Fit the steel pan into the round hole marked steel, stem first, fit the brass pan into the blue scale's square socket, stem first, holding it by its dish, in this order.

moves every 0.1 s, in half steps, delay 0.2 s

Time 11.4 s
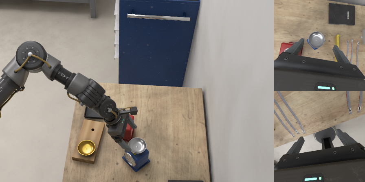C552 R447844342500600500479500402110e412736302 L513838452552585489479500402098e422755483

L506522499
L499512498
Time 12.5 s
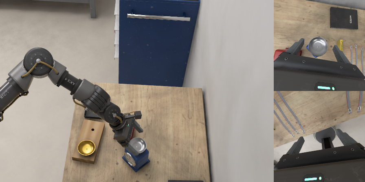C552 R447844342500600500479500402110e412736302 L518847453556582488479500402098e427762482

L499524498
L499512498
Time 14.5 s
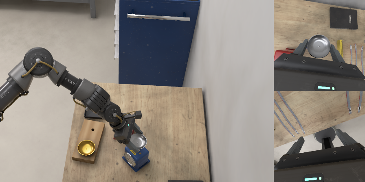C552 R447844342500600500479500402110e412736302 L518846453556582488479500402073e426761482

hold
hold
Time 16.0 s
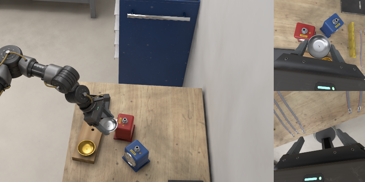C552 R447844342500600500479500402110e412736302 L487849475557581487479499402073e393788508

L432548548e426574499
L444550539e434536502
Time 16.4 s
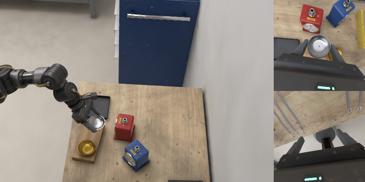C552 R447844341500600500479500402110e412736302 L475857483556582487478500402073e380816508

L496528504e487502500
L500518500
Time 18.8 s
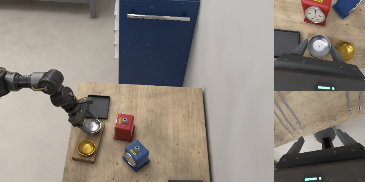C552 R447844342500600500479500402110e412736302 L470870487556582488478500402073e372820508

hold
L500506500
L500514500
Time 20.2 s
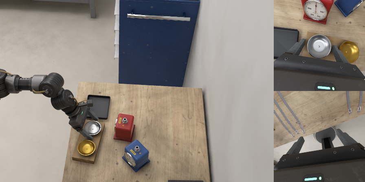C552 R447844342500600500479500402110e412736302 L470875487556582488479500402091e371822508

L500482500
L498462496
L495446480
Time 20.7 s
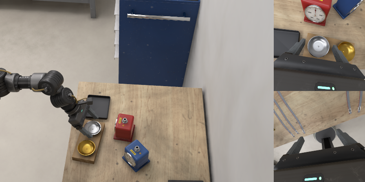C552 R447844342500600500479500402110e412736302 L470870487556582488479500402091e372821508

L484478410e523470506
L483498408
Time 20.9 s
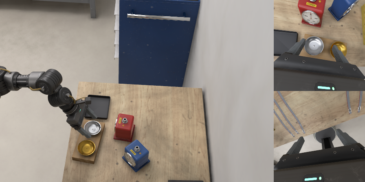C552 R447844342500600500479500402110e412736302 L469865483556582488479500402091e373819509

L484506419
L488514445
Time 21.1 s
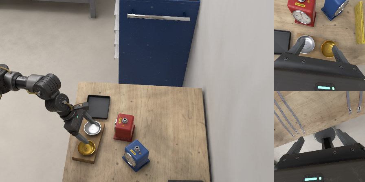C552 R447844342500600500479500402110e412736302 L467862472556582489480500402091e375816509

L492520471
L497518490
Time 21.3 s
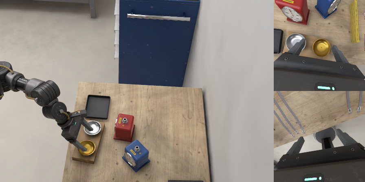C552 R447844342500600500479500402110e412736302 L465863464556582489480500402091e378813510

L499512498
hold
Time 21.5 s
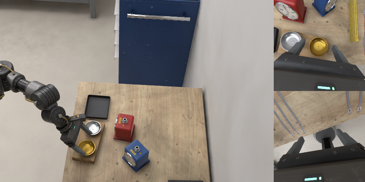C552 R447844342500600500479500402110e412736302 L465866462556582489480500402091e379812510

hold
hold
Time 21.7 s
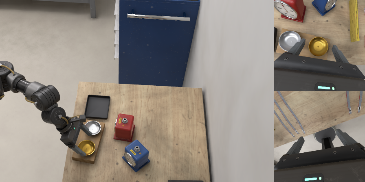C552 R447844342500600500479500402110e412736302 L464867462556582488479500402091e379812510

L501516497
L501534497
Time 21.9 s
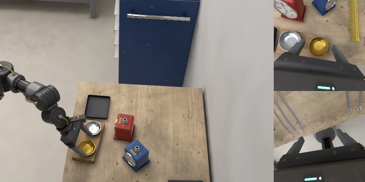C552 R447844342500600500479500402110e412736302 L464867462556582488479500402091e379812509

L500538500
L500530500
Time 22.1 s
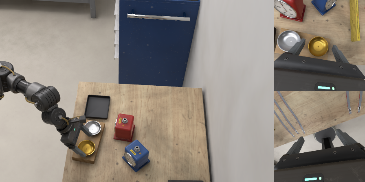C552 R447844342500600500479500402110e412736302 L465868462556582488479500402091e379813509

L500518500
hold
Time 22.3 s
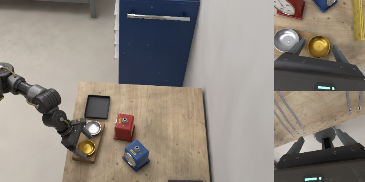C552 R447844342500600500479500402110e412736302 L465873462556582488479500402091e378814509

hold
L499498498500500500460
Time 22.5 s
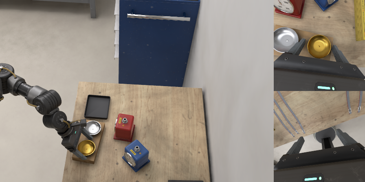C552 R447844342500600500479500402110e412736302 L465874462556582488479500402091e378815509

L499500498500500500460
L500500500500500500460
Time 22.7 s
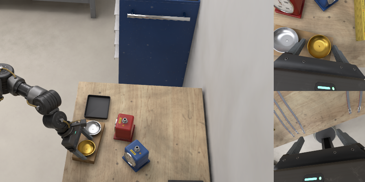C552 R447844342500600500479500402110e412736302 L465874462556582488479500402091e378815509

L500500500500500500460
L500498500500500500490
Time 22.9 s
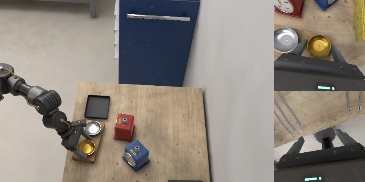C552 R447844342500600500479500402110e412736302 L465874462556582488479500402074e378815509

L500498500500500500490
L500496500500500500490
L499490498
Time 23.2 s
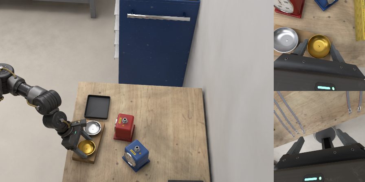C552 R447844342500600500479500402110e412736302 L465874462556582488479500402073e378815509

L499480498
L500474500
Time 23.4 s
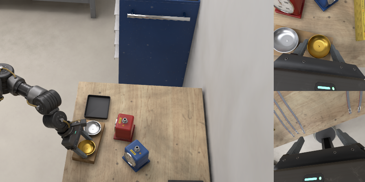C552 R447844342500600500479500402110e412736302 L465874462556582488479500402073e378815509

L500472500
L499470498
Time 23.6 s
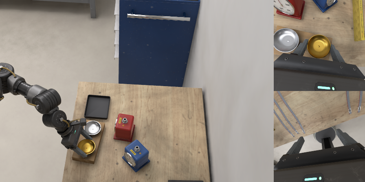C552 R447844342500600500479500402110e412736302 L465872462556582488479500402073e378815509

L499466498
L500468500
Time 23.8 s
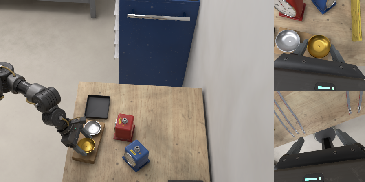C552 R447844342500600500479500402110e412736302 L465869462556582488479500402073e379814509

L500476500
L500486500
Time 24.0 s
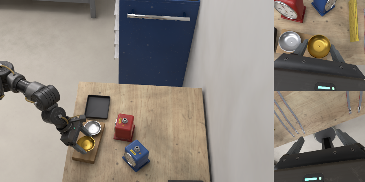C552 R447844342500600500479500402110e412736302 L465866462556582488479500402073e379812509

L500494500
hold
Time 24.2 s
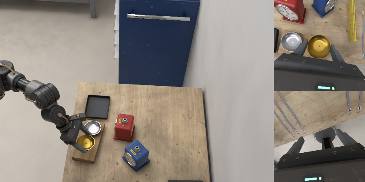C552 R447844342500600500479500402110e412736302 L465863462556582488479500402073e380811510

hold
L512482496500502500500
L527464495500504500500
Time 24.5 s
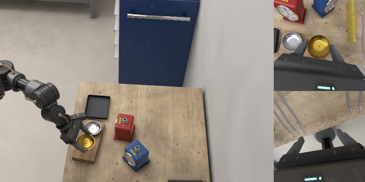C552 R447844342500600500479500402110e412736302 L465863462556582488479500402073e380811510

L545442491500504500500
L557430489500504500500
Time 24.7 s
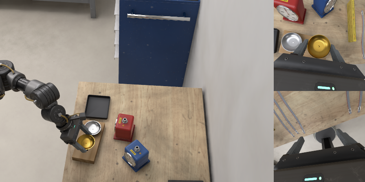C552 R447844342500600500479500402110e412736302 L465863462556582488479500402073e381810510

L574426487500506500500
L589432485500508500500
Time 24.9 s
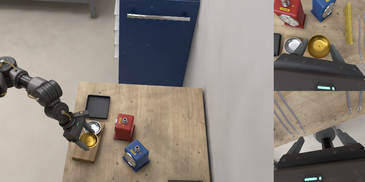C552 R447844342500600500479500402110e412736302 L470856461556582487477500403073e385804510

L601450483499508498500e575396467
L607468482499506498500
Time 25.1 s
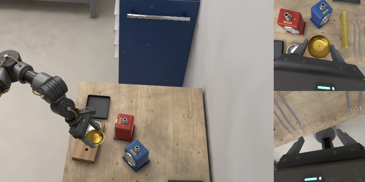C552 R447844342500600500479500402110e412736302 L477849460555582486476500403073e392793509

L614486481499506498500
L614494483501506497500
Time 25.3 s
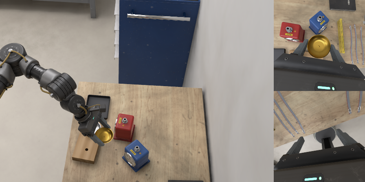C552 R447844342500600500479500402110e412736302 L484844459555582485473500404073e400781505

L606504483499506498500
L589512486499506498500
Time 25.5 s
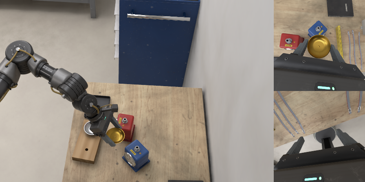C552 R447844342500600500479500402110e412735302 L499841456554582483471499404073e409773499

L556522492
L528528497
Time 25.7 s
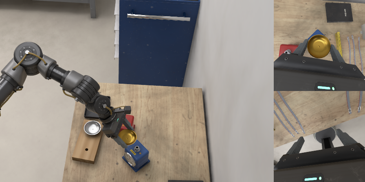C552 R447844342500600500479500402110e412735302 L510842454554582481469499405073e418769493

L508524503
L501514502e505496493
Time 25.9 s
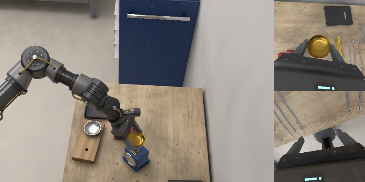C552 R447844341500600500479500402110e412735302 L517844453554582480467499406073e423768488

Le502492495
hold
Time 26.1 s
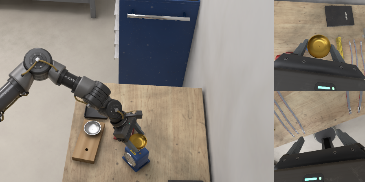C552 R447844342500600500479500402110e412735302 L518846453554582480467499406073e425769487

hold
hold
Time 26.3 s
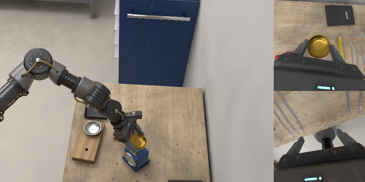C552 R447844342500600500479500402110e412736302 L518847453555582481467499406073e425768487

hold
hold
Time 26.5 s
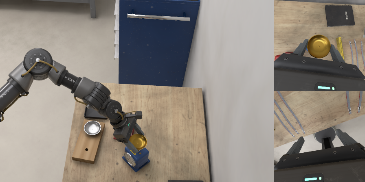C552 R447844341500600500479500402110e412736302 L518847453555582481467499406073e425768487

hold
hold
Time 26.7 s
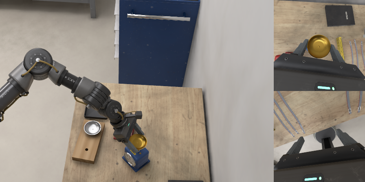C552 R447844342500600500479500402110e412736302 L518847453554582481467499406073e425768487

hold
L498504501501500502500
L498508501
L499510498
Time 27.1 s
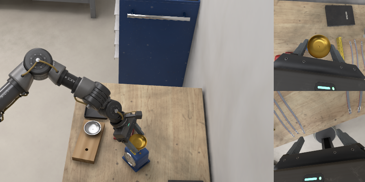C552 R447844342500600500479500402110e412736302 L518847453554582481467499406073e425768487

L499508498
L499504498
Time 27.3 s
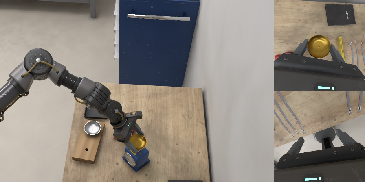C552 R447844342500600500479500402110e412736302 L518848453554582481467499406073e425768486

L500504500
L500506500
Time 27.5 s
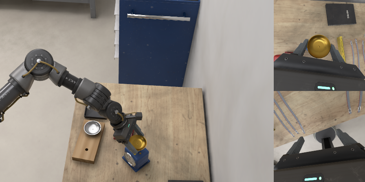C552 R447844342500600500479500402110e412736302 L518849453554582481467499406073e426769486

L500506500
hold
